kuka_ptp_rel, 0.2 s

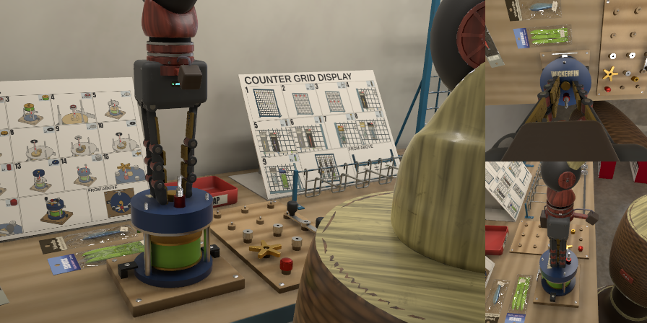R joints 17 0 35 114 0 31 23, 428 -117 153, 0 0 -100, -64 -77 0, 29. Torso joints 269. Camera 84 472 385, 36 -89 -28, -93 -38 2

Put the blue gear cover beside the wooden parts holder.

PTP_REL {A1 0.09, A2 -0.20, A3 0.08, A4 0.16, A5 0.28, A6 -0.38, A7 -0.34}
GRIP(10.9)
